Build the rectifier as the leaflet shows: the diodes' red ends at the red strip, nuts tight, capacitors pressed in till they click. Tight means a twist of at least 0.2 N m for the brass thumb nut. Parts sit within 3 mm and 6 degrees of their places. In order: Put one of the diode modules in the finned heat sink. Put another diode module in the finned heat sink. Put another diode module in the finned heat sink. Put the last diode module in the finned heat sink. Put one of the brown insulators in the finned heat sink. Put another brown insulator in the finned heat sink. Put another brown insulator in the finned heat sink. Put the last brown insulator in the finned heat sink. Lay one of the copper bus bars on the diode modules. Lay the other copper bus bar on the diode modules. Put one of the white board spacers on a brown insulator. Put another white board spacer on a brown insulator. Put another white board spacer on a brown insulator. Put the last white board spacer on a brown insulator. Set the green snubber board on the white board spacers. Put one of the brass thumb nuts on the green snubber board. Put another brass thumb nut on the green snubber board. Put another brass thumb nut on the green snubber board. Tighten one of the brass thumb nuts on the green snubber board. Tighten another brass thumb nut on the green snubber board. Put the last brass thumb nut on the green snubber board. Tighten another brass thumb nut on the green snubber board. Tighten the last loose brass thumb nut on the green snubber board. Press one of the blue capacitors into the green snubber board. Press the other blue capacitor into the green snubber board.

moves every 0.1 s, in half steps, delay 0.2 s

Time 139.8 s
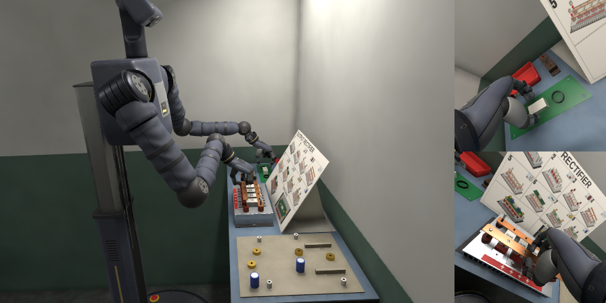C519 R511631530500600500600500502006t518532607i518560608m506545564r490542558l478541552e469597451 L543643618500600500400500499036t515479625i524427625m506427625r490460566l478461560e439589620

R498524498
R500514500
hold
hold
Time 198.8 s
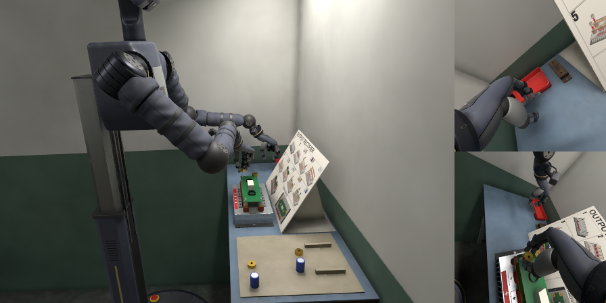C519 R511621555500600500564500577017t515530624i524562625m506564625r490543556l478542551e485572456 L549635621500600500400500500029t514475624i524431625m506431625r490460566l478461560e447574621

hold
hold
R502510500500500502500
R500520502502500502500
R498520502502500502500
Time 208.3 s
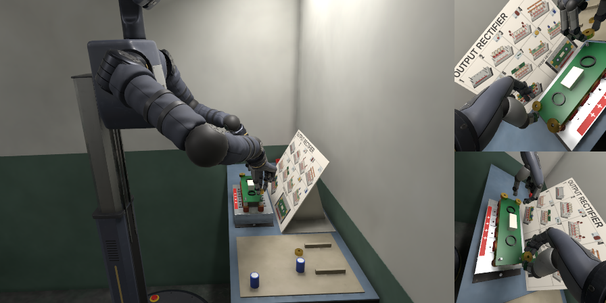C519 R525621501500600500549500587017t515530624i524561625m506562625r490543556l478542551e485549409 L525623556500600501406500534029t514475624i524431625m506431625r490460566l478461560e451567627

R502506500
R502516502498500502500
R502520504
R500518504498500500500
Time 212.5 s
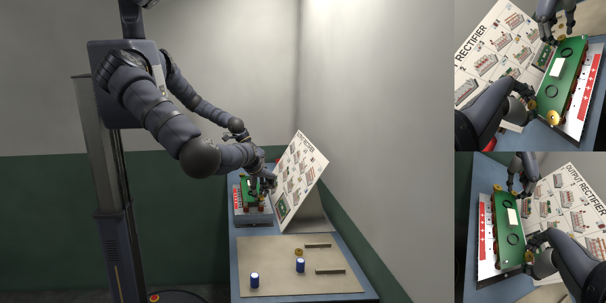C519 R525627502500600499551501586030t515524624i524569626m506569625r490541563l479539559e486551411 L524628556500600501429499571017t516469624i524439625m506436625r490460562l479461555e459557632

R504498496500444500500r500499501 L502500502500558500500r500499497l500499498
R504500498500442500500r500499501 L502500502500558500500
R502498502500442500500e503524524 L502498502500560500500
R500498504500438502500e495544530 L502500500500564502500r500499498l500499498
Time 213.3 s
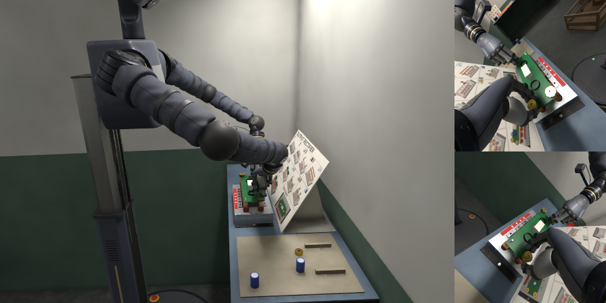C519 R525627501500600500456500590030t515524624i524569626m506569625r490540566l479539560e495550426 L524628556501600501524499597017t516469624i524439625m506436625r490458556l478459551e479551623

R500498500500390500500 L502500498500614502500
R500498498498394500500 L502500498502614500500
R502498498498410498500 L502500498502612500500e553488424
R502500498496432498500 L500500496502610500500
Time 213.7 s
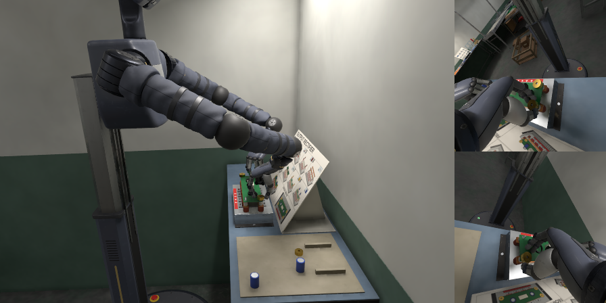C519 R525627502500600501404499528030t515524624i524569626m506569625r490540566l479539560e502549448 L525628556500600499589500546017t516469624i524439625m506436625r490457556l478458551e493551606

R502500498496464498500 L500500496502592500500
L500500496502568500500
L500500498502538500500
R500500500500500500500
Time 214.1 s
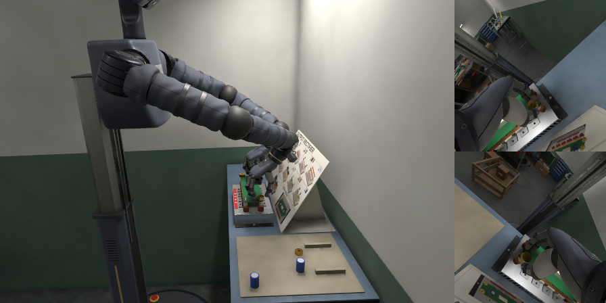C519 R525627502500600500401500487030t515524624i524569626m506569625r490540566l479539560e503547456 L525628556500600499598500479017t516469624i524439625m506436625r490457556l478458551e499549597

hold
hold
hold
R502504498500496500500t500504500i500495500m500495500
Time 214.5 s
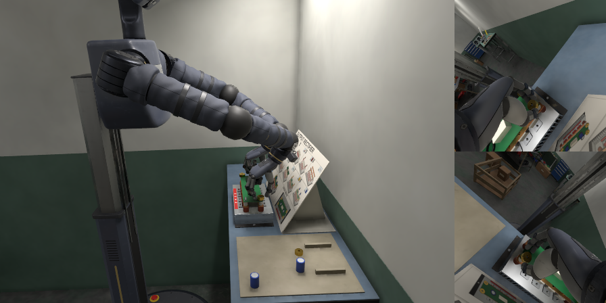C519 R525627502500600500401500487030t515524624i524569626m506569625r490540566l479539560e503547456 L525628556499600500593500463017t516469624i524439625m506436625r490457556l478458551e500548595

R502508498500492500500i500494500
R502506500500490500500t500504500i500494500m500494500
R500502500500490500500t500504501i500494500m500494500
R500500500500490498500t500504500i499498499m500500499e504492506
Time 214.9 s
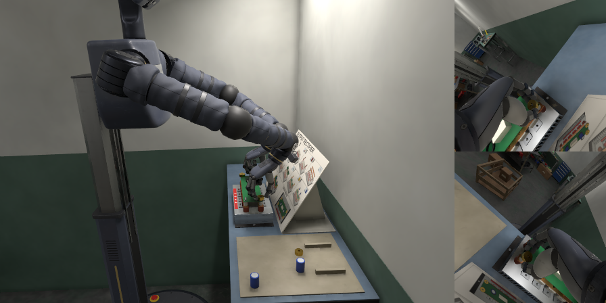C519 R525628502500600500401500484023t515527624i524565626m506566626r490540566l479539560e502548457 L525628556500600500593500463017t516469624i524439625m506436625r490457556l478458551e500548595

R502500500500490498500t500502499i499497499m500498499
R502500500500492500500t500507497i499495498m500495497r500500499l500500498
R500500500500500500500t501512496i499491498m500491497r500500497
R500500500500544500500t500510497i499492498m500492497l501500497
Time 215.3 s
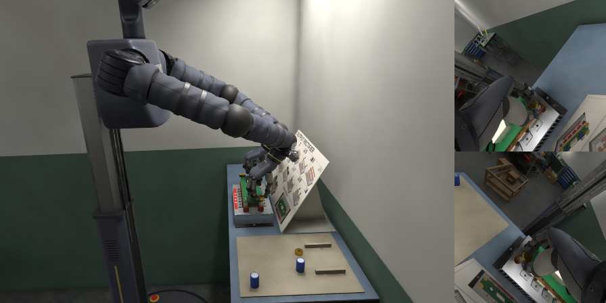C519 R525628502500600500403500475019t515529624i524563626m506565626r490540566l479539560e503547459 L525628556500600500593500464017t516469624i524439625m506436625r490457556l478458551e500548595

R500500498500590500500t500511497r500500497
R500500498500610500500t500513496i498492497m499492497r500500497l501501498e486514405
R500500498500614500500t501514496l501500498
R500500500502616500500t502514496r500500497l500500498e469512387 Lt498488496
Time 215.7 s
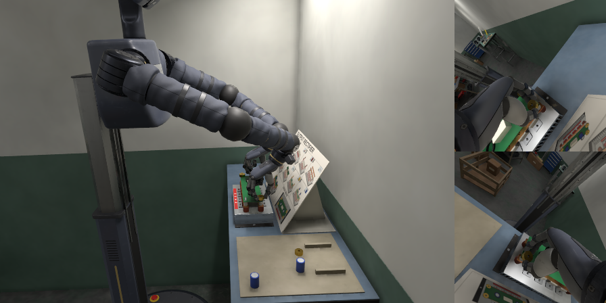C519 R525628502500600500402500519017t515530624i524562626m507564625r490540562l479539557e501549447 L525628556500600500593500463017t516469624i524439625m506436625r490457556l478458551e500548595

R500498500502614498500l500500498
R500498498502606498500m500492497r500501497l500500498
R502498498502600500500e462494420
R502500498500590500500l500501498
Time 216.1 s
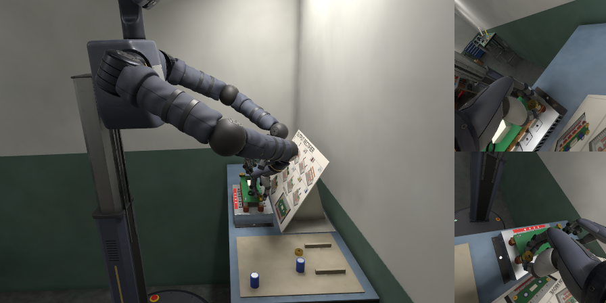C519 R525628502500600499451501587017t515530624i524561625m506563625r490540559l479540554e493551424 L525628556500600500593500464017t515469624i524439625m506436625r490457556l478458551e500549595

R500500496500576498500 L500500498
R498498498502570498500r499501499e464518462
R498500498502568500500e453540474
R498500498500568500500r500501499l500501499
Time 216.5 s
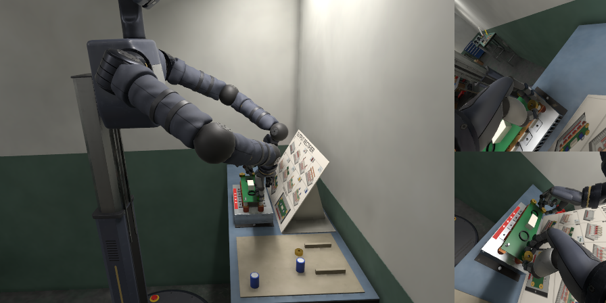C519 R525628502500600499513501599017t515530624i524562625m506564625r490541557l479541552e487551413 L525628556499600500593500464017t515469624i524439625m506436625r490457556l478458551e500548595

R498500498498570498500
R498500498498576498500
R498500498500592500500r499501499
R498498498498606500500
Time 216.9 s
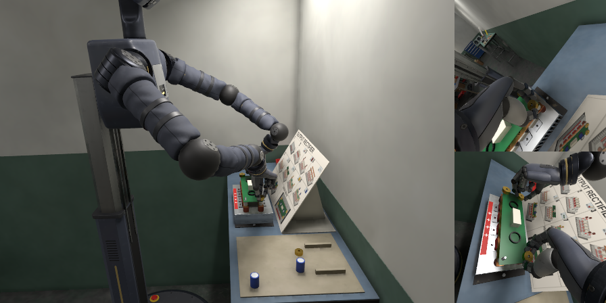C519 R525628502499600500562501579017t514530624i524562625m506564625r490542556l478542551e476563412 L525628556499600500593501464017t515469624i524439625m506436625r490457556l478458551e500548595

R498498498498614498500
R500498498498616498500e466572599
R498498500498616500500
R498498500496614500500e487542622
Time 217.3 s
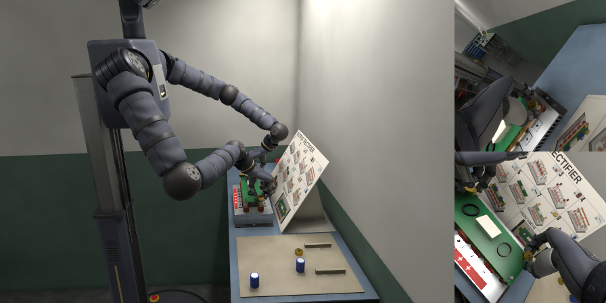C519 R525628502499600501598501521017t515530624i524562625m506564625r490543556l478542551e467576422 L525628556499600500593501464017t515469624i524439625m506436625r490457556l478458551e500548595

R498496500496594500500
R498496500498570500500
R496496500498538500500
R498496500498512500500 L498500498
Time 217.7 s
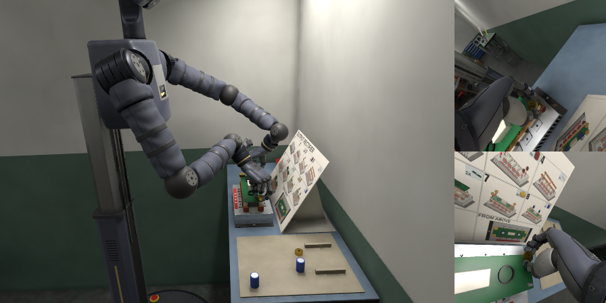C519 R525628502500600501579500438017t515530624i524562625m506564625r490543556l478542551e462587450 L525628556499600500593500463017t515469624i524439625m506436625r490457556l478458551e500548595

hold
hold
R498496500500496502500t502510497i499494498m500494497 L498500500500496500500t500491498i499505499m500505498
R498496500500484500500t501503499i500498499m500498499 L498498500500486500500t500497499i500502499m500502499
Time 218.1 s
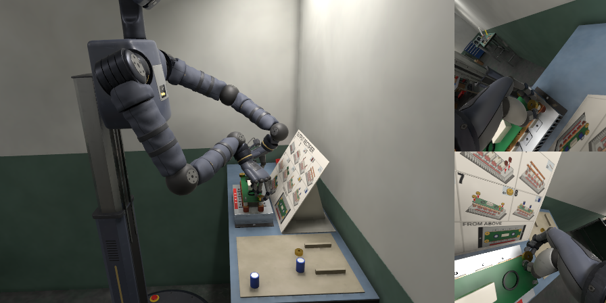C519 R525628502500600500571500430017t515530624i524562625m506564625r490543556l478542551e462587452 L525628556499600500593500463017t515469624i524439625m506436625r490457556l478458551e500548595

R498494500500448500500t500499500i500501500m500501500e507490440 L498496500500452498500t500501500i500499500m500499500e491500520
R498492498500410500500t499498500i500502500m500502500 L498494500500416498500t500502500i500498500m500498500
R498496498500394500500t499497500i500503500m500503500 L498494500500398500500t500503500i500496500m500497500
R498500498500390500500t499497500i500504500m500504500e519454387 L500498500500396500500t500503500i500496500m500496500
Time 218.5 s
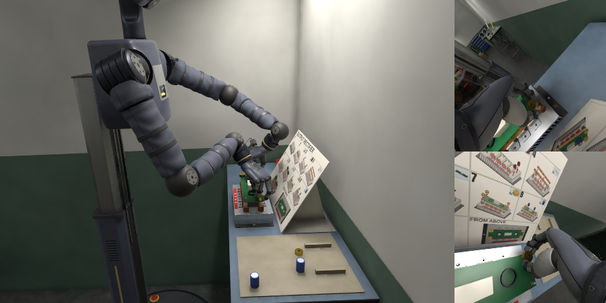C519 R525628502500600500583500444019t516529624i524563625m506564625r490543556l478542551e463586446 L525628556500600500598500480019t515471624i525438625m506435625r490457556l478458551e499549597

R498502498500390502500 L500500500500398500500t501503500m500498500e453506568
R498502498502390502500i500503500m500502500r500499502l500499501 L500500502498398500500t501501500i499496500r500502502l500501501
R500500498502394500500t500499500r500498506l501498505 L500500502498400500500t500501500r500502506l501502505
R500500498502398500500i499502500r500499504l500499504 L498500502500406498500l500501503e439496567
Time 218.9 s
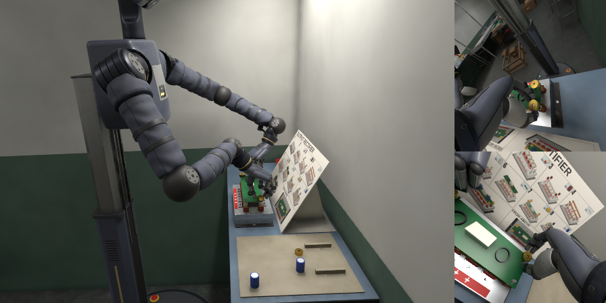C519 R525627502500600499594501533027t515525624i524567625m506569625r490543556l478542551e470572418 L525627556500600501577500563027t515474624i525433626m506431625r490458556l478458551e487551614

R500498498502410502500r501498504l501498504 L496500502500416498500l501501505
R502498496502424502500r500499505l501498503 L498500500498428498500t500501501r500500502l501501504
R504500496502432502500l501499503 L500500500498436498500r500500502
R504500496502434502500r500501503 L498500500500436500500r500500502l500500502
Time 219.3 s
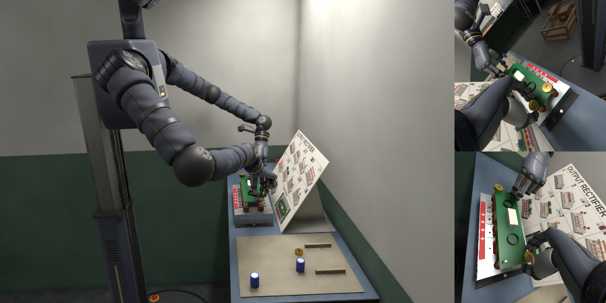C519 R525627502500600499548501588029t515525624i524569625m506569625r490540561l478539556e482556411 L525627556500600501520499598029t515475624i524431625m506431625r490460562l478460556e475550626

R502500498502432500500l500500501 L498500500500436500500r500500502l500500501e473484527
R502500500502432500500r500500501l500500501 L496502500500436500500r500500502e471494521
R502500500500430502500 L498500498500436500500r500500502e455520514
R500498502500426500500 L496500498498432500500e440546503
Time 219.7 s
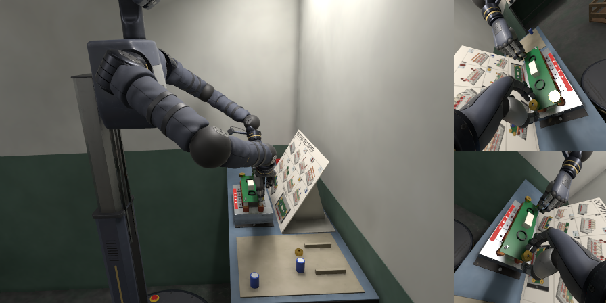C519 R525628501501600499498501600029t515525624i523569625m506569625r490540565l479539558e489551416 L525627556500600501471499596030t515476625i524431625m506431625r490460565l479461559e468548632

R500498504500424500500 L498500500500430498500e428566489
R500500500500420500500 L500500500500424498500e427580471
R502500500500410500500 L500502500500412500500
R502502500498402500500 L500502502502404500500
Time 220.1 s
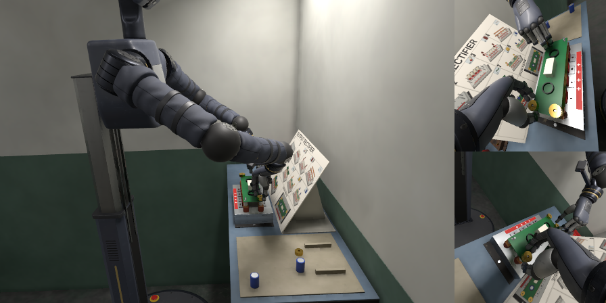C519 R525627502500600500445500583029t515525624i523569625m506569625r490540566l479539559e496551429 L524627556500600500427500569030t515476625i524431625m506431625r490460566l479461559e454562630

R502500502498396500500 L502500502502400500500
R502500500498400500500e524480597 L502500500502404500500
R500500500498416500500 L500502500502420500500
R500500498498442500500 L498502498502444500500
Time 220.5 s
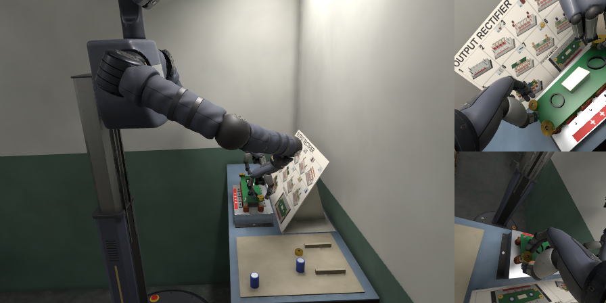C519 R525627502500600501405500532029t515525624i523569625m506569625r490540566l479539559e501550445 L524627556500600499401500512030t515476625i524431625m506431625r490460566l479461559e445575619

R502500498498472498500 L498502496504472500500
hold
R500500500500500500500
hold
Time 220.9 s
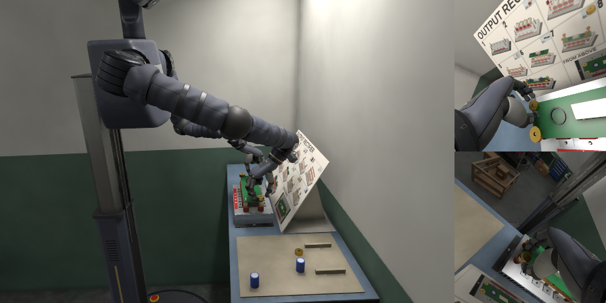C519 R525627502500600500401500487029t515525624i523569625m506569625r490540566l479539559e503547456 L525627556501600500405501469030t515476625i524431625m506431625r490460566l479461559e443584605

R500502500500500500500t500504500i500495500m500495500 L498502500500500502500t500494500i500505500m500505500
R500504498500496500500 L498504498500496502500
R498506498500492500500i500495500m500495500 L498504498500492500500t500494500i500506500m500505500
R498504500500490500500t500503500i500495500 L500502500500490500500t500499500i500506500m500505500
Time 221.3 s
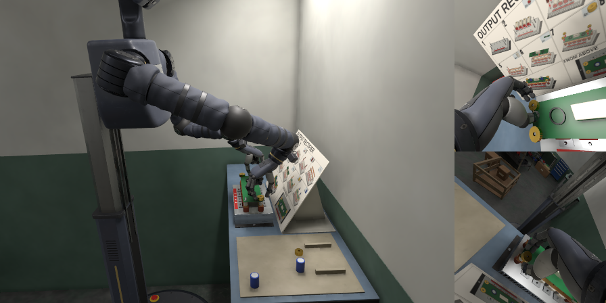C519 R525627502500600500401500487025t515527624i523567625m506567626r490540566l479539559e502548457 L524628556500600501405500468024t515473625i524433626m506434625r490460566l479461559e443585605

R500502500500490500500t500499500i500495500m500500499 L500502500500490500500i500503500m500500499
R502500500500490500500i500495500m500501500 L498502500500492500500t501493498i499502499m500502499r500500499
R500500500500490500500t500504499i500498499m500497499 L498502500500492502500t502485496i499504498m500505498r500500497l500500498
R500500500498492500500t501511498i499495498m500493499r500501498l500501498 L498502500500490502500t502484496i499506498m500507498
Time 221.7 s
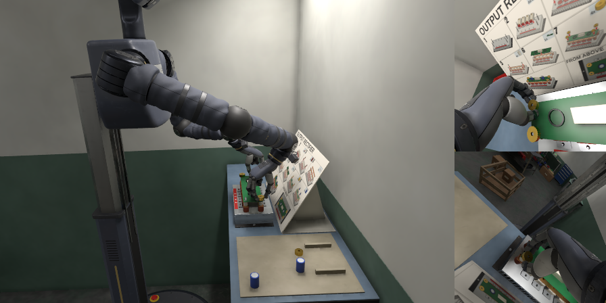C519 R525628502500600500402500480021t515528624i524562626m506565625r490540566l479539559e502548458 L524628556500600500408500462020t515472625i524437626m506436625r490460566l479461559e443586602

R502500500498512500500t501514497i499494498m499492498r500500497l501501497 L500500500500508500500t501489497i499506498m499506498r500500497l501500497
R500500502500558498500i499494498r500500497 L500500502500556500500r500500497e505464570
R500500500500598498500t501513497i499492498m499492497r500500497l501501498e492510420 L500500502500594500500r500500497l501499498
R500500500502612500500r500500497l500500498 L500500500500606500500t500488496m500506498r500500497l500500498
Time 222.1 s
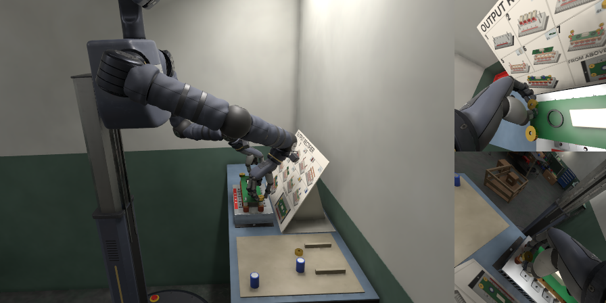C519 R525628502500600500401500486018t515530624i524562626m506563626r490540563l479540557e502549455 L524628555500600500406500467018t515469624i524437625m506436625r490460563l479461556e443583607

R500500500502610500500t501514495i498492497m500491496l500500498 L500500500498606500500t500486496i499507498m500507498r500500497l500500498
R500500500502604500500r500500497l500500498e468512398 L500498500498600500500t500484495m500507497l500500498
R502500500502596500500t501515495l500501498 L500498502498592500500i499507498r500499498l500499498
R502498500500586500500t501515496m500492497r500501497l500501498 L500498500496584502500m500508497l500499498e563426535
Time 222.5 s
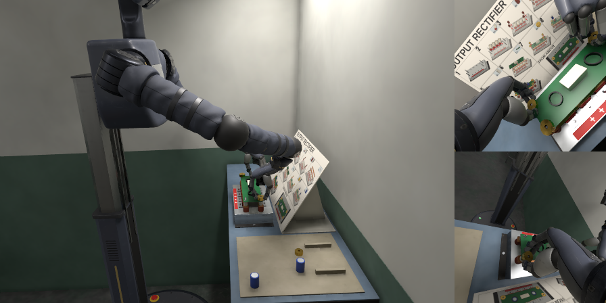C519 R525628502500600499417501555017t515530624i524561625m506563625r490540561l479540555e498551438 L524628556500600501406499535017t515469624i524437625m506436625r491460559l479460554e448570624

R502498498500578500500 L502498500498576502500t501485495r499499498e571430521
R502500498502574498500 L502498500498570500500e566442507
R500500498500572498500i499492498r500501499l500501499 L502498502498568500500
R500500498500570500500 L502498500500566500500r500498499l500499499
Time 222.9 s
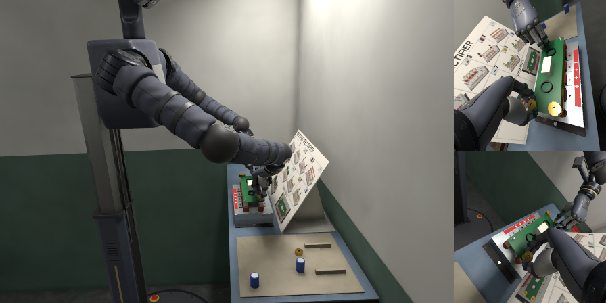C519 R525628502500600499477501597017t515530624i523562625m506563625r490541557l478541552e490552418 L524628556500600501452499588017t515469624i524438625m506436625r490459557l479459552e465551632

R500500498500570500500e463524470 L502498498500566500500
R500500498500570500500r499501499 L502498498498568502500
R498500498500570500500e450550490 L502496498498568502500
R498500498500572500500 L502498498500568500500t499485496
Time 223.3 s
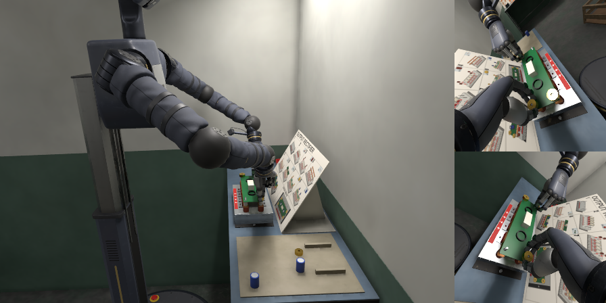C519 R525628502500600500523500597017t515530624i524561625m507563625r490542557l478542551e485553413 L524628556501600501494499600017t516469624i524437625m506436625r490457556l478458551e471551629

R500500498498580500500 L502498498502574500500
R500500498498596500500 L500498498502590500500
R500500498498610498500 L502498498500604500500e567494429
R500500498498616498500m499490496 L502498498500610500500
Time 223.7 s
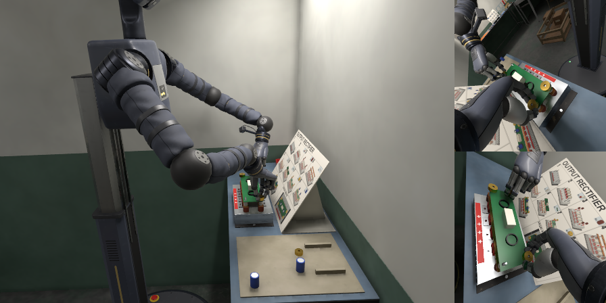C519 R525628502499600500572500570017t515530624i524561626m507563626r489542556l478542551e474566413 L525628556500600500546500589017t516469624i524437625m506436625r490457556l478458551e480553620

R500498498498616500500e471562605 L500498498502610500500
R498498498498616500500 L500498498502610500500
R498498498498606500500 L500500498502602500500
R496498500498586500500e498516596 L498498498502582500500
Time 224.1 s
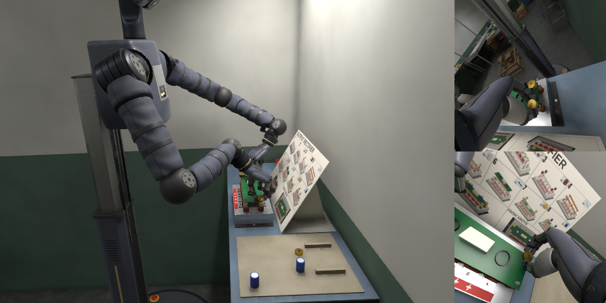C519 R525628502500600501600500491017t515530624i524561626m506563626r489542556l478542551e463582430 L525628556500600499596500528017t515469625i524437625m506436625r490457556l478458551e493552605

R496498500498560500500 L498498498502558500500
R496498500498528502500 L498500498502528500500
hold
L498498500
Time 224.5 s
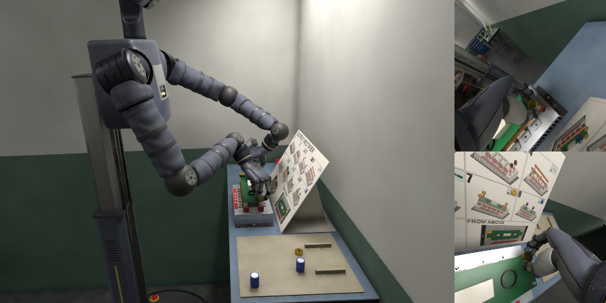C519 R525628502501600501573500432017t516530624i524561626m506562625r489542556l478542551e462587451 L525628556499600499594500466017t515469625i524438625m506436625r490457556l478458551e499550596

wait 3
L496498500
hold
hold
R496496500500494500500t500509498i499496499m500495498 L496496500500496500500t499491497i499504499m500505498
R496496500500484500500t500502500i500499500m500499500 L496496500500486500500t500498500i500501500m500501500
